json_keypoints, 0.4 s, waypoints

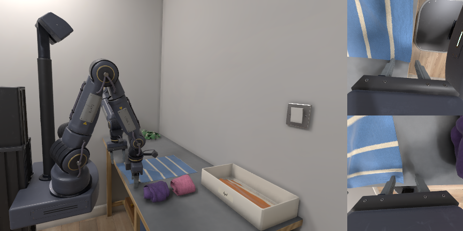R 327 -156 780, 3 21 -98, -10 -97 -22, 53. L 305 135 779, 7 0 -100, -100 0 -7, 55. Base. Camera 83 -1029 1231, 44 89 -14, 90 -44 4
{"right": {"points": [322.6, -181.2, 896.9, 330.5, -120.1, 787.6, 323.2, -191.0, 771.8]}, "left": {"points": [297.2, 134.9, 898.8, 267.9, 134.8, 776.6, 342.3, 135.0, 781.5]}, "base": [0.0, 0.0, 0.000]}

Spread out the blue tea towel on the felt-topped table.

{"right": {"points": [323.0, -184.0, 900.9, 329.2, -124.2, 790.4, 323.5, -197.6, 775.9]}, "left": {"points": [294.5, 134.5, 907.1, 265.9, 134.4, 784.7, 340.3, 134.6, 790.1]}, "base": [0.2, 0.5, 0.000]}
